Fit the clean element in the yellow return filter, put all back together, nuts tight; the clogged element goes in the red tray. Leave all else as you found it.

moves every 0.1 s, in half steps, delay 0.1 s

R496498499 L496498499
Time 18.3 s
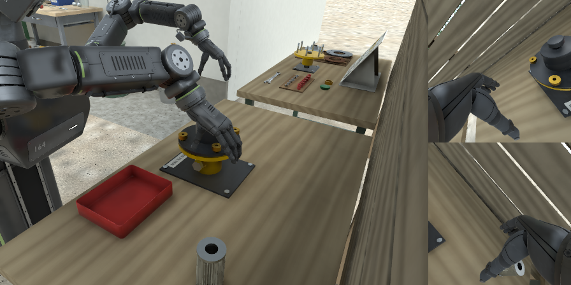C531 R505590390500600500594500467081t513490603i518589604m503590605r489590602l476588586e426539346 L501584498500600500406500533080t513510603i518411604m503410605r489410602l476412586e416544546

R496494499 L496494499
R498482500e502484502 L496482499e502484500
R498466498e502468500 L498464498e504466501
R498448498e502452500 L498448498e504450499
R496436497e500446502 L496436497e504446499
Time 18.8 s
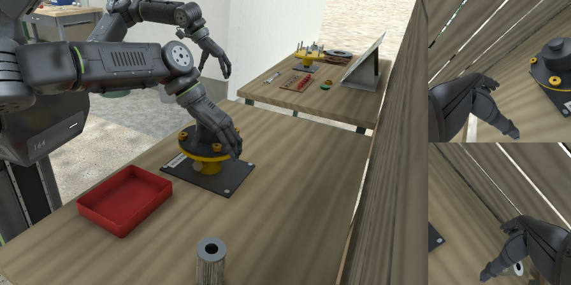C531 R505587390500600500594500467081t513490603i518589604m503590605r489590602l476588586e426536346 L501581499500600500406500533080t513510603i518411604m503410605r489410602l476412586e416542546

R496434499e500446502 L496434499e502446498
R496440499e500448502 L496440499e502448500
R496446499e502448502 L498444500e502448500
R498448500e502448502 L498448500e502448500
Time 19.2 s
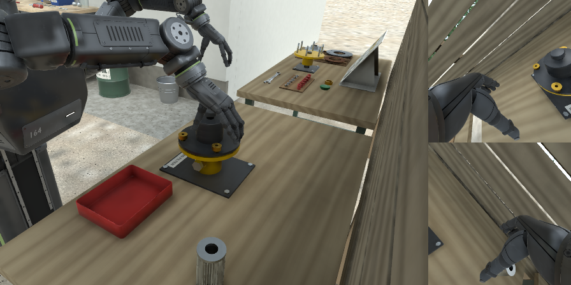C531 R505578390500600500594500467081t513490603i518589604m503590605r489590602l476588586e425527346 L501572498500600500406500533080t513510603i518411604m503410605r489410602l476412586e416533546

R498448500e502450500 L496448499e502448500
R496450499e502450500 L496448499e502448500
R496456497e502452498 L496454497e502450500
R496470497e504464501 L496470497e504462501
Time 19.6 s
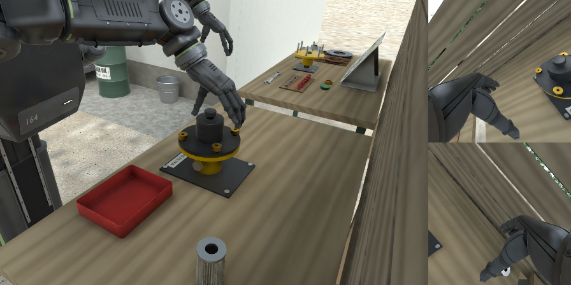C531 R505568390500600500594500467081t513490603i518589604m503590605r489590602l476588586e426518346 L501562499500600500406500533080t513510603i518411604m503410605r489410602l476412586e416524546

hold
hold
hold
hold
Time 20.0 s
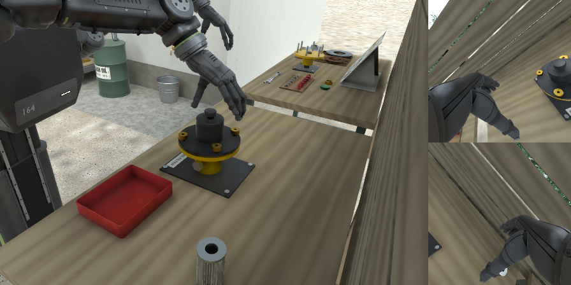C531 R505565390500600500594500467081t513490603i518589604m503590605r489590602l476588586e426513346 L501558498500600500406500533080t513510603i518411604m503410605r489410602l476412586e416519546

L496496499
B500503499
B498509497
B497519494
B496528490
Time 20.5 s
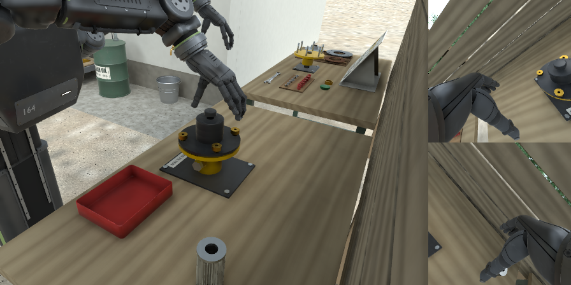C531 R505564390500600500594500467081t513490603i518589604m503590605r489590602l476588586e426513347 L502558499500600500406500533080t513510603i518411604m503410605r489410602l476412586e416519548

B494537487
B493544485
B492550483
B492554482
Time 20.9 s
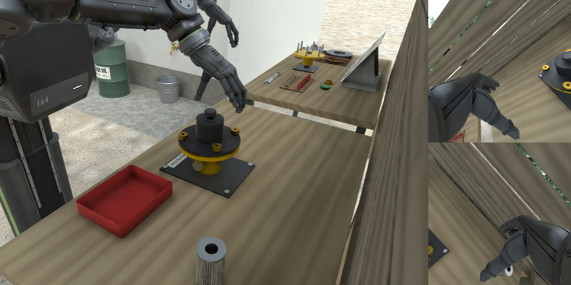C531 R506564401500600500593500463081t513490603i518589604m503590605r489590602l476588586e425513360 L507558509500600500407500537080t513510603i518411604m503410605r489410602l476412586e423519561

B492556481
B492558480
B491558480
B491556481
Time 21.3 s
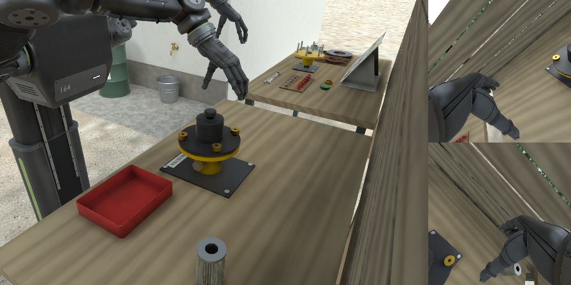C531 R509564417500600500591500458081t513490603i518589604m503590605r489590602l476588586e426513382 L516558526500600500409500542080t513510603i518411604m503410605r489410602l476412586e436519582

B492552483
B493547484
B494541486
B495534488
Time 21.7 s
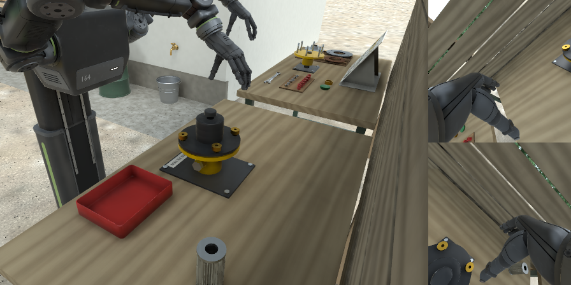C531 R512564434500600500588500453081t513490603i518589604m503590605r489590602l476588586e427513402 L526558542500600500412500547080t513510603i518411604m503410605r489410602l476412586e448519601

B496525491
B497516494
B499507498
hold
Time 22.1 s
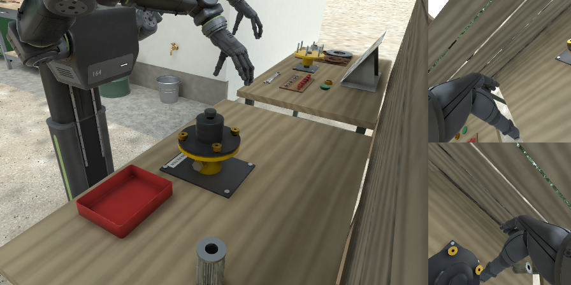C531 R514564441500600500587500450081t513490603i518589604m503590605r489590602l476588586e428513411 L531558549500600500413500550080t513510603i518411604m503410605r489410602l476412586e455518610

hold
hold
hold
hold
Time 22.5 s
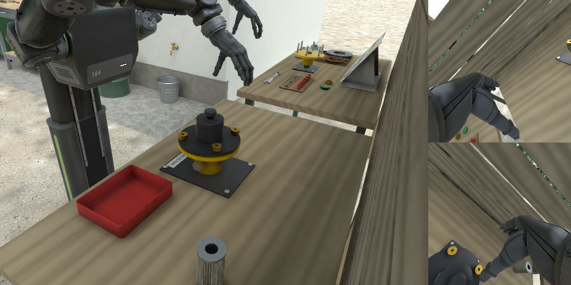C531 R514564440500600500587500450081t513490603i518589604m503590605r489590602l476588586e429513412 L531558548500600500413500550080t513510603i518411604m503410605r489410602l476412586e455519611

hold
hold
hold
E493501
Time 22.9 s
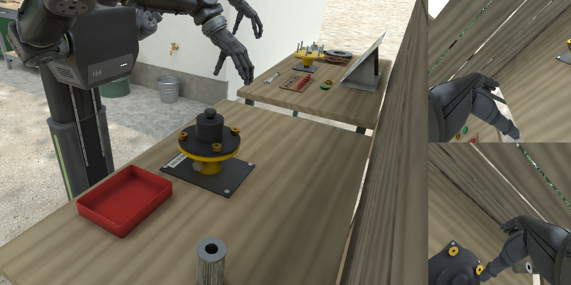C531 R514564441500600500587500450081t513490603i518589604m503590605r489590602l476588586e429513412 L531558549500600500413500550080t513510603i518411604m503410605r489410602l476412586e455519611

E471503
E439506
E407509
E387511
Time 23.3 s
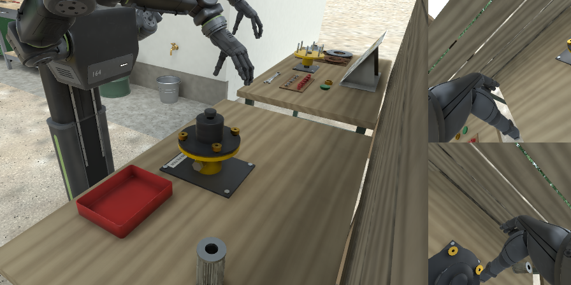C531 R514564441500600500587500450081t513490603i518589604m503590605r489590602l476588586e429513412 L531558548500600500413500550080t513510603i518411604m503410605r489410602l476412586e455519611

E383512
E398510
E429507
hold
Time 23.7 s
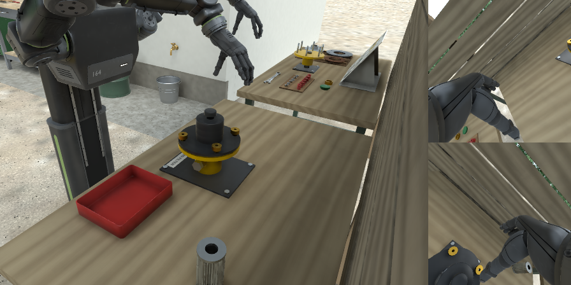C531 R514564441500600500587500450081t513490603i518589604m503590605r489590602l476588586e429513412 L531558548500600500413500550080t513510603i518411604m503410605r489410602l476412586e455519611

hold
hold
hold
hold
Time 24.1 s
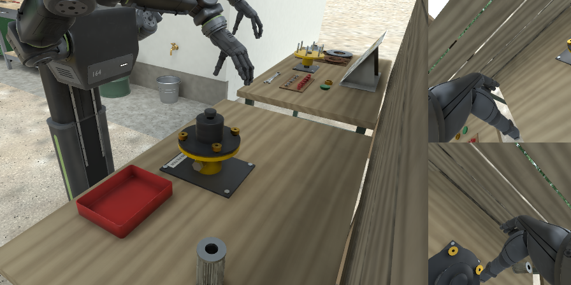C531 R514564441500600500587500450081t513490603i518589604m503590605r489590602l476588586e429513412 L531558548500600500413500550080t513510603i518411604m503410605r489410602l476412586e455519611

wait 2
Lm500501500
Li498500500m500516499r500509501l500502501
Li497500500m500537488r500536496l502520506
Li496500500m501547468r502554473l505545497
Li497500500m502535463r502544457l506551473
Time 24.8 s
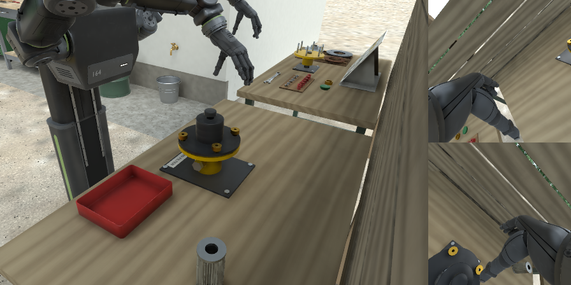C531 R514564441500600500587500450081t513490603i518589604m503590605r489590602l476588586e429513412 L531558548500600500413500550073t513510603i515411604m503438599r489434602l477425591e455519611

Lr502520462l504533460
Li499500500
Lm500501494l500500488
Lr500500498l500499496
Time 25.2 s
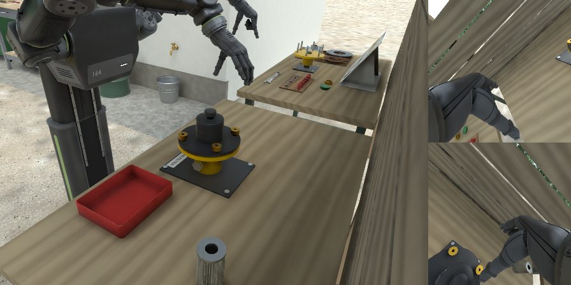C531 R514564441500600500587500450081t513490603i518589604m503590605r489590602l476588586e429513412 L531558548500600500413500550060t513511603i513411604m505463566r491467559l482468553e455519611

Rm500499500 Lm500500497r500500498l500500498
Ri498500500m500484499r500491501l500498501
Ri496500500m500463488r500464495l502480506 Lr500500498
Ri496500500m501453468r502446473l505455497
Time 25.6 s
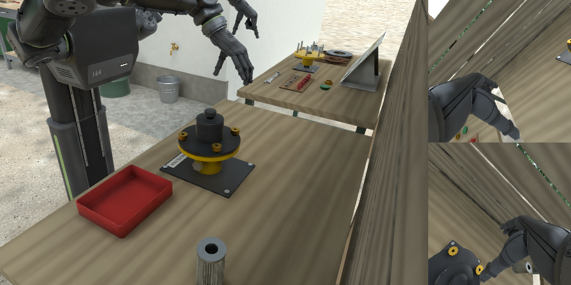C531 R514564441500600500587500450081t513490603i517589604m503580605r489584603l476586587e429513412 L531558548500600500413500550061t513511603i513411604m505463563r491467557l482467551e455519611

Ri497500500m502465463r502457456l506449473
Rl503468461
Rl502489471
Rm500499494l501499488
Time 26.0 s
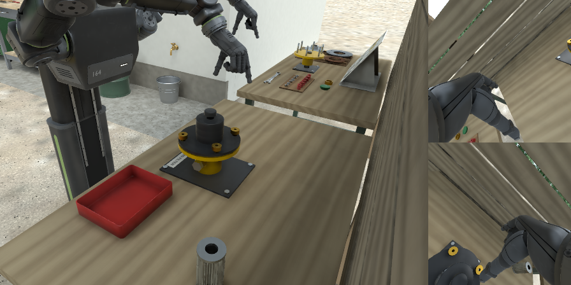C531 R514564441500600500587500450061t513490603i513589604m505537568r491533561l482532559e429513412 L531558548500600500413500550061t513511603i513411604m505463563r491467556l482468550e455519611

Rr500500496l501500495
Rm500500497r500501497l500501497 L497500500
Rr500501497l500501497 L500506497496504501500
Rr500500499 L506516492489508502500e520540511
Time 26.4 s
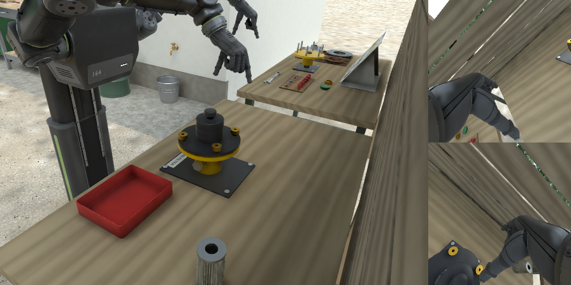C531 R514564441500600500587500450061t513489603i513589604m505537563r491534557l482533551e429513412 L531558548500600500413500550061t513511603i513411604m505463563r491467556l482468550e455519611

L511530482480514504500e536570517
L517544467471522506500e551600517
L520556443467532507500e569622507
L519562412463542506500e586638489
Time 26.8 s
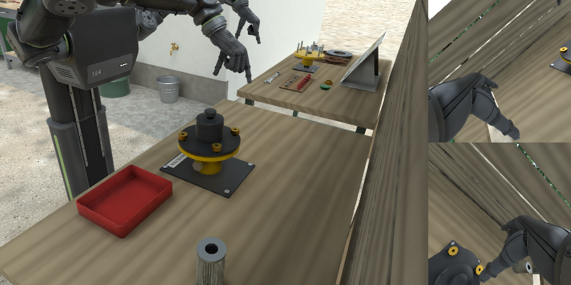C531 R514564441500600500587500450061t513489603i513589604m505537563r491534556l482533550e429513412 L533564545496599487418504557061t513511603i513411604m505463563r491467556l482468550e460529613

L515560376461550504500e601640464
L505554343463558500500e610636437
L492542319466562497500e612618412
L476526307469564492500e607598392
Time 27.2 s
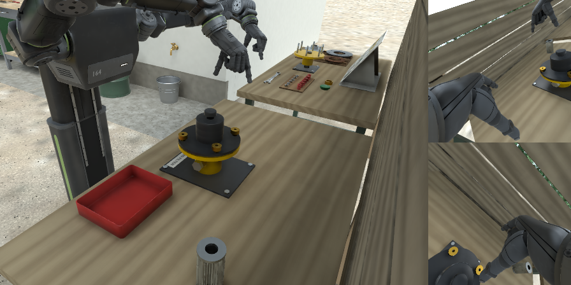C531 R514564441500600500587500450061t513489603i513589604m505537563r491534556l482533550e429513412 L536573527488595470435515575061t513511603i513411604m505463563r491467556l482468550e476552609

L459510306474562488500e597574382
L448498320478558487500e583552381
L445492347483550486500e565536391
L452490383488538486500e548518411
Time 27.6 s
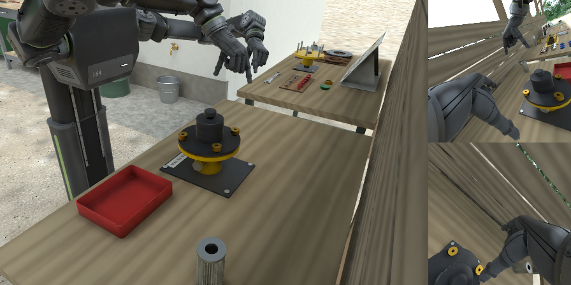C531 R514564441500600500587500450061t513489603i513589604m505537563r491534556l482533550e429513412 L530576491479590461471532590061t513511603i513411604m505463563r491467556l482468550e493566590

L464492425492524491500
L479494463496512495500
hold
L495496497
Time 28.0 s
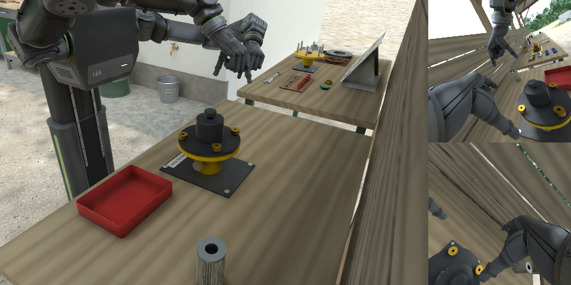C531 R514564441500600500587500450061t513489603i513589604m505537563r491534556l482533550e429513412 L525575478477589461486537592061t513511603i513411604m505463563r491467556l482468550e499569579

hold
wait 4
L494498500
hold
L494498500
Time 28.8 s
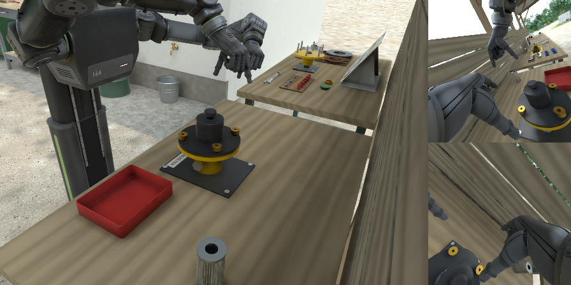C531 R514564441500600500587500450061t513489603i513589604m505537563r491534556l482533550e429513412 L525575478477589461486537592061t513511603i513411604m505463563r491467556l482468550e500569578

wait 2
R496500501
R495500507507502499500
R492504518521508497500e498504494
R489508533541516496500e494504490
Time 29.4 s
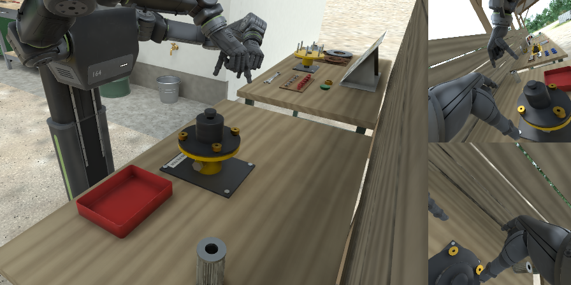C531 R514565441500600501587501450061t513489603i513589604m505537563r491534556l482533550e429513412 L524575478477589461486537592061t513511603i513411604m505463563r491467556l482468550e500569578

R485508550563526496500e488504484
R480502565582536498500e485506476
R477492578602548502500e481508472
R477474586621560509500e474510467
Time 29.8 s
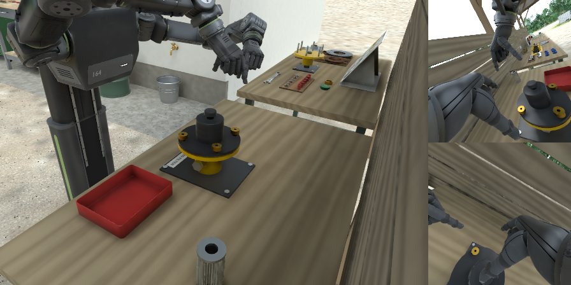C531 R513566448503597526581513443061t513489603i513589604m505537563r491534556l482533550e427514409 L524575478477589461486537592061t513511603i513411604m505463563r491467556l482468550e500569578

R477454586639574517500e470514462
R479430576655588530500e463516458
R485410556670598544500e460520453
R492396525681606560500e457522453
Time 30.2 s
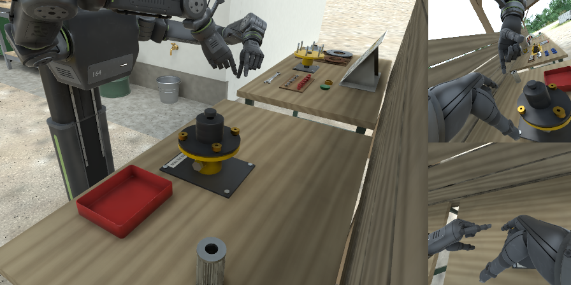C531 R510558467524548584551568447061t513489603i513589604m505537563r491534556l482533550e422515404 L524575478477589461486537592061t513511603i513411604m505463563r491467556l482468550e500569578

R501394489692610575500e451524452
R506402452700610589500e448528452
R506424418707608599500
R501454391712604605500
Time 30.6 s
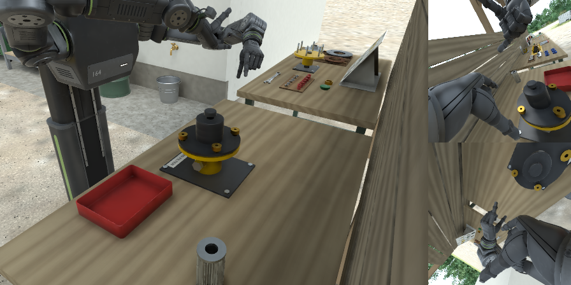C531 R512538467575477563503595531061t513489603i513589604m505537563r491534556l482533550e413517396 L524575478477589461486537592061t513511603i513411604m505463563r491467556l482468550e500569578

R492492375716602607500
R480526369713600604500e442534460
R461558375708600601500e442532466
R443580388699600593500e443530470
